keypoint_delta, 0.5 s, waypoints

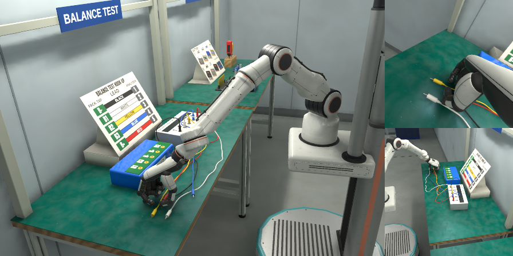R -165 751 971, -5 98 -22, -97 1 26, 6, tips 25 47 155, 25 87 157, 9 61 105, -14 57 94, -31 56 85. Base. Camera 756, -2 42 91, 100 5 0

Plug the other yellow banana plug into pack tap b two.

R500510499496500502504500500t500500500i500500500m500500500r500500500l501500500 B500500500
